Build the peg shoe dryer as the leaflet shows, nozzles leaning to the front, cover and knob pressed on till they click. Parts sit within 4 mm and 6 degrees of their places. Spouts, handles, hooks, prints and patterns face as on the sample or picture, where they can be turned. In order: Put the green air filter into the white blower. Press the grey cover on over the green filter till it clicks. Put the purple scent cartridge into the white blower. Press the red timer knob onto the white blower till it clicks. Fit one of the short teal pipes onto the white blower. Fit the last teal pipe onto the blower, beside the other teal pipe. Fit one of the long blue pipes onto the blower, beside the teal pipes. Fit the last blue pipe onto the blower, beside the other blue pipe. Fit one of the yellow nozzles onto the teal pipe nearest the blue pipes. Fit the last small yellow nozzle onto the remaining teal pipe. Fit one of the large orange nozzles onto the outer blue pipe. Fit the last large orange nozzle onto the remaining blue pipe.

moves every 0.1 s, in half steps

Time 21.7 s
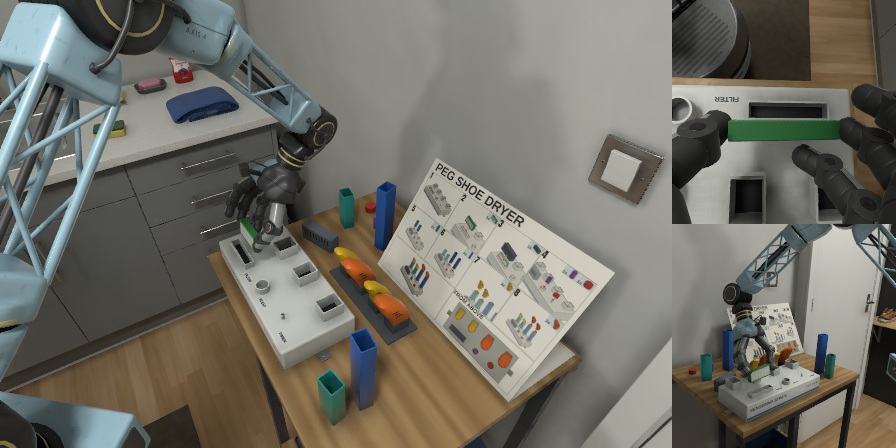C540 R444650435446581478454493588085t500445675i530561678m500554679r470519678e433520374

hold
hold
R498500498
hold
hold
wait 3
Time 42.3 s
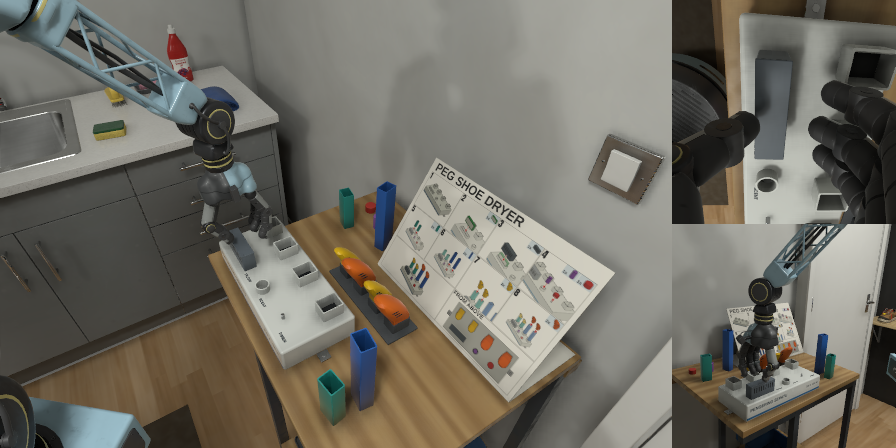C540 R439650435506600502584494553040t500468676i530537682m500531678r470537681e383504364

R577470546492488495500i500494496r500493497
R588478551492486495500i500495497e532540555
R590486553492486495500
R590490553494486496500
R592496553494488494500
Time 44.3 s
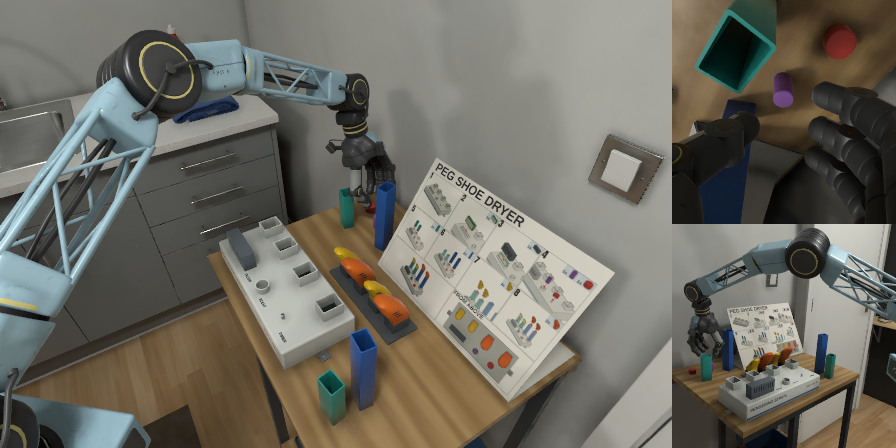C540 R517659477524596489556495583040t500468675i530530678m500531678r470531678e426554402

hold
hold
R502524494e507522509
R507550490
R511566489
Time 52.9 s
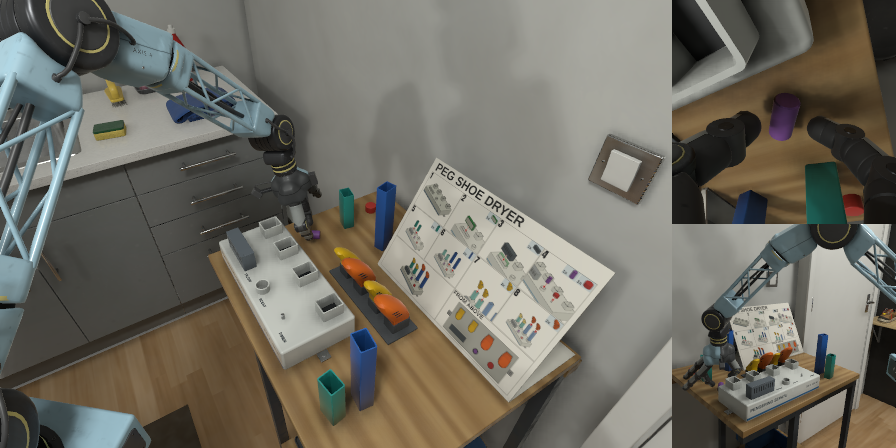C540 R473677466523597497498504600038t500469676i530624657m500530678r470625657e403535396

R496538500
R498518498502500500500
R498506498
hold
hold
Rt500504500m500497500
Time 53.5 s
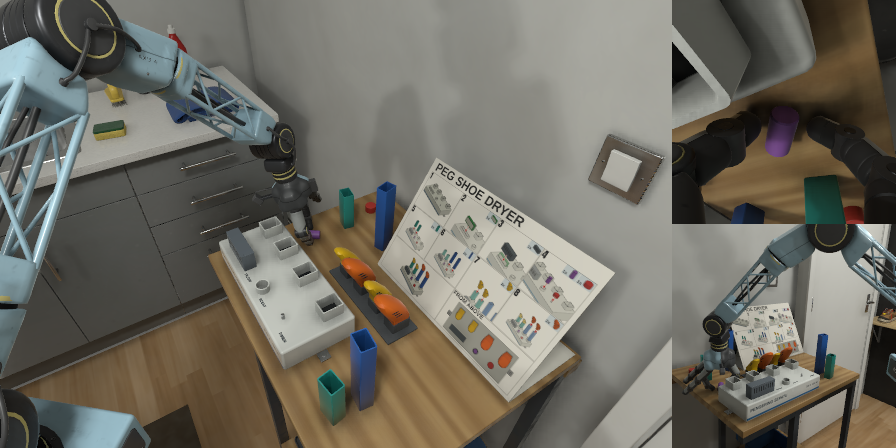C540 R473680466523597498498502600037t500469676i530624657m500529678r470625657e404537397

Rt500507500m500493500
Rt500505500m500490500
Rt500505500m500494500
Rt500505500m500496500
Rt500501500m500499500
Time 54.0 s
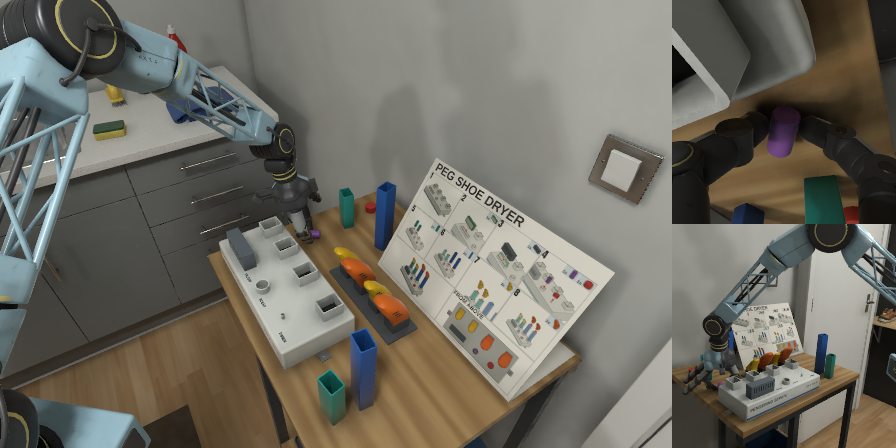C540 R473680466523597498498502600023t500476676i530624657m500522678r470625657e404537397

Rt500504499i500499501m500494499r500499501
Rt500508497i500496504m500487496r500495504
Rt500511496i500492507m500482494r500492507
Ri500491507r500492506
Rt500511496i500492506r500492506
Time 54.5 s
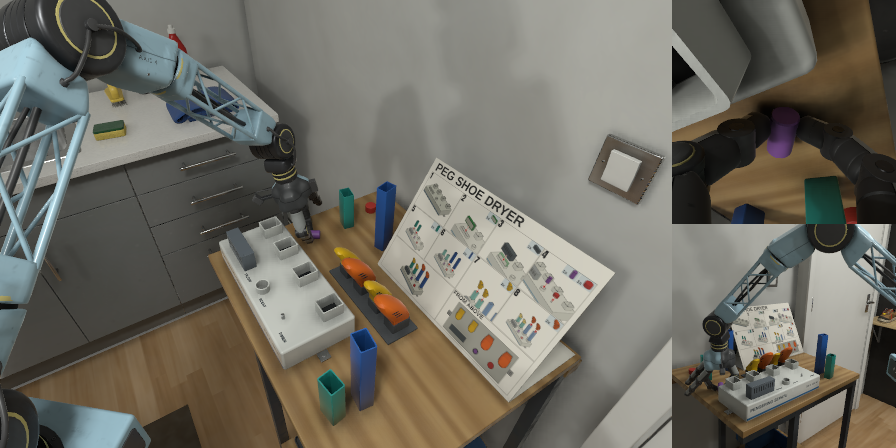C540 R473680466523597498498503600018t500478675i530616665m500519677r470616664e404537397

Ri500492506r500492506
Ri500492505r500492505
Ri500492505r500492505
Rr500492505
R498492498i500494504r500492505
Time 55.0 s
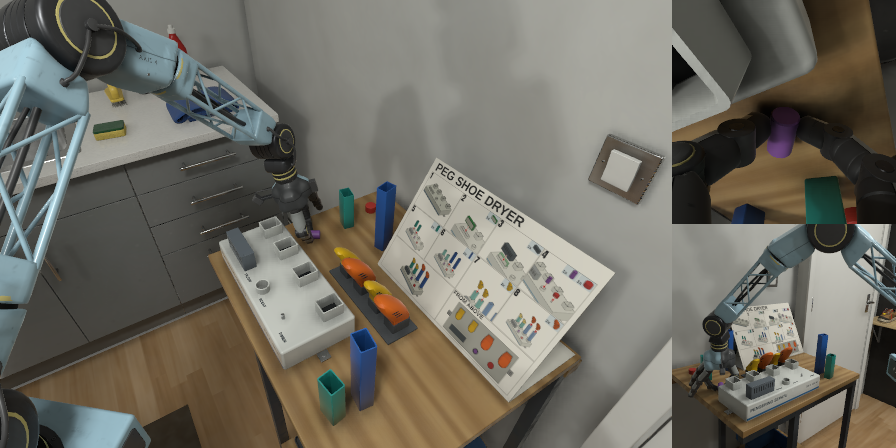C540 R473680466523597498498503600018t500478675i530606671m500519677r470605671e404537397

R500478500i500494503r500492504
R502456502500498500500t500509497m500487496r500495502
R502436502500496502500t500505498i500498501m500492498r500497501
R502432500500488506500t500504499i500497501m500494499r500497501
R502440498499478512500t500505499m500493498
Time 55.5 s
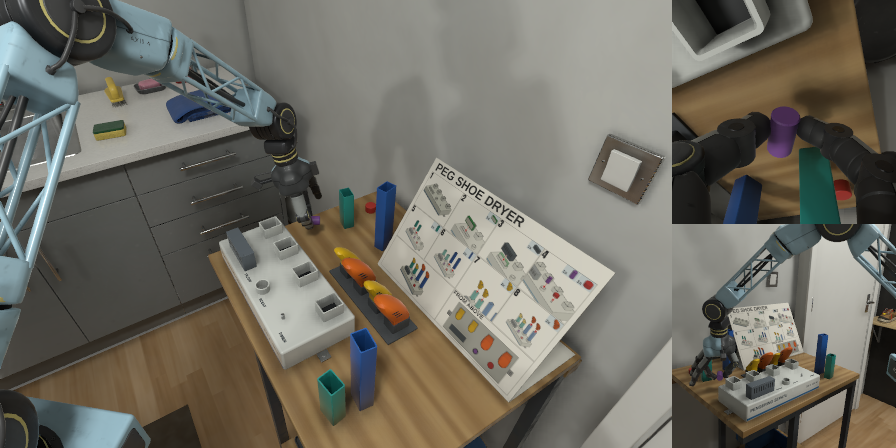C540 R474667466520598499491503600019t500478675i530599675m500520678r470597675e406530392

R500448498499470516500t500506498m500490496
R500450498497466518500t500507498i500497501m500488496r500498501
R500450496497466518500t500509497m500487495e552484474
R500450496495466518500t500510497m500486495
R498450496495466518500t500511496m500484494
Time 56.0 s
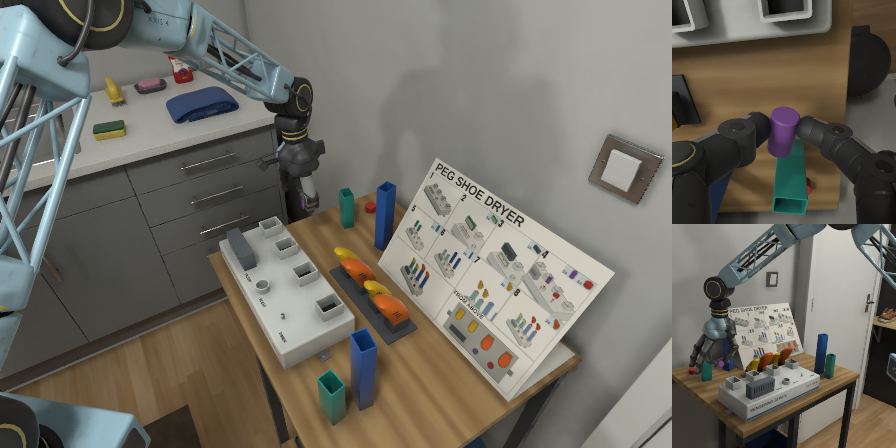C540 R474653466505600500460503592018t500478676i530595676m500520678r470595676e417523383

R499452492493466515500
R499452492491466515500t500511496m500483494
R499450492491466515500
R497452492491468515500
R497452490489468515500
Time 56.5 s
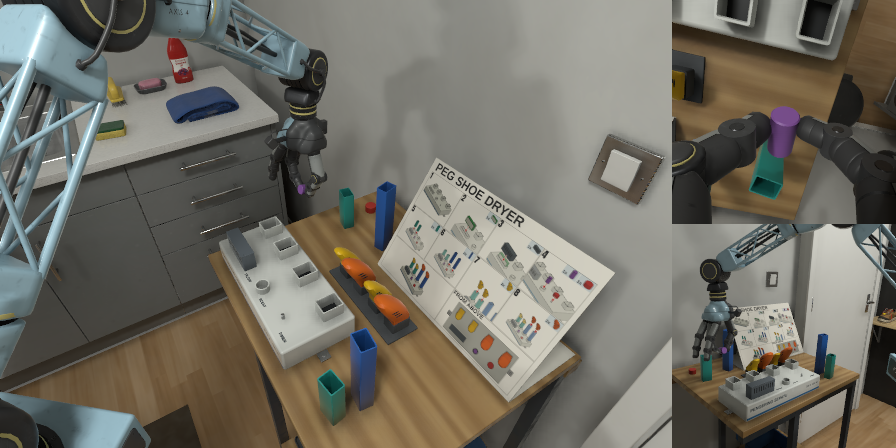C540 R474640463493599492433502575018t500478675i530595676m500519678r470595676e426521378

R495452490487466513500
R493454487487466513500
R493454485487466511500
R493454483485466511500
R489456483483466509500
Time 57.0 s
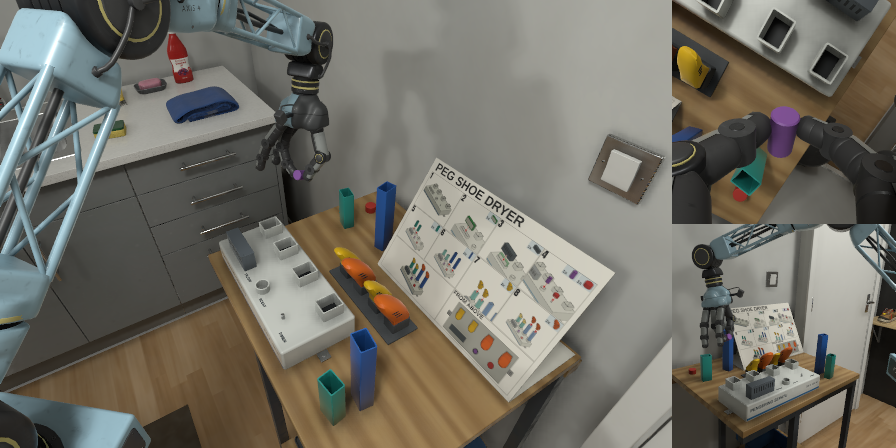C540 R472627460488596476413501549018t500478675i530595676m500519678r470595676e430522378

R487458481483468509500
R488460477483468507500
R488460475483466507500
R484462473484466505500
R484464471482466505500
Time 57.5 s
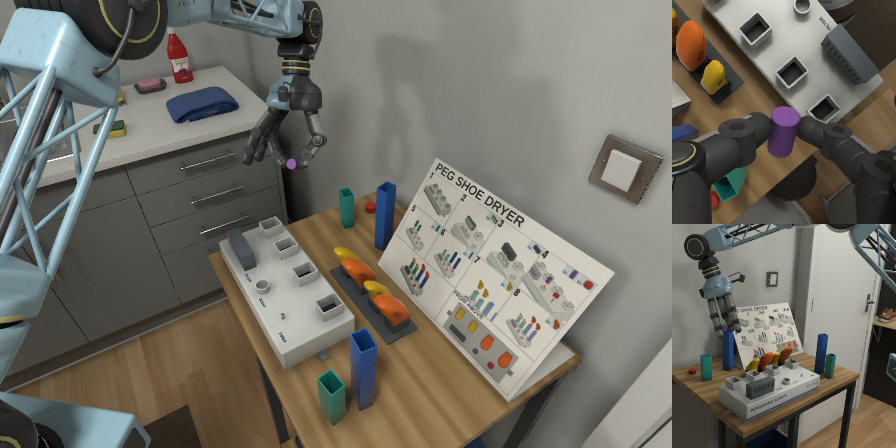C540 R470616453493591460402501520018t500478675i530595676m500519678r470595676e429523378

R482466469482466503500
R480468468482466503500
R479470464482466501500
R479474460482466499500
R477480458482466499500
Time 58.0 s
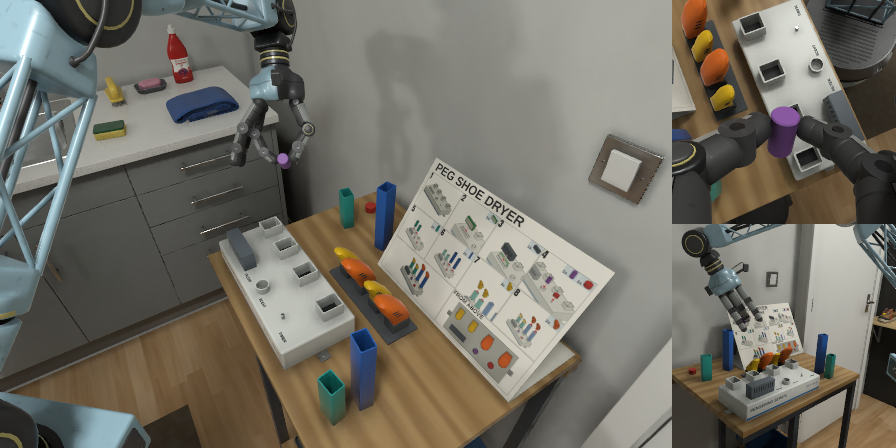C540 R465608443507584445401500488018t500478675i530595676m500519678r470595676e423519376

R477484456482466497500
R475488454482466497500
R473492454482466495500
R473498454482466495500
R473506454483466493500
